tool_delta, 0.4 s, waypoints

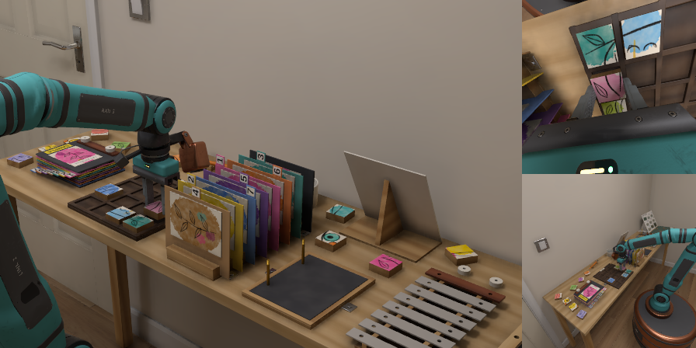R -240 774 1580, 0 100 0, -75 0 66, 49. Camera 817, 0 40 92, 100 0 0

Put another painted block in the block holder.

R501499512499500501490
